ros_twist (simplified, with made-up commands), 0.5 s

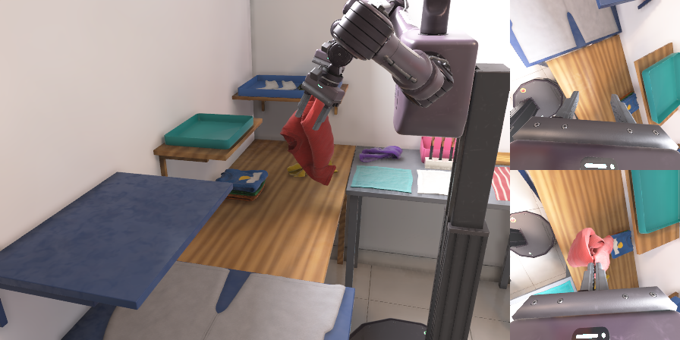R 401 -199 1286, 34 6 -94, 93 -18 32, 2. L 377 167 1269, 42 1 -91, 81 -45 37, 60. Base. Camera 160 1365 1624, 28 -88 -39, -96 -29 -3

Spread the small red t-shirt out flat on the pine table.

right_twist: {linear: {x: 0.003, y: -0.001, z: -0.001}, angular: {x: 0.00, y: 0.00, z: 0.00}}
right_gripper: {position: 0.000}
left_twist: {linear: {x: 0.003, y: -0.002, z: -0.001}, angular: {x: 0.00, y: 0.00, z: 0.00}}
left_gripper: {position: 0.060}
cmd_vel: {linear: {x: -0.002, y: 0.002}, angular: {z: 0.000}}
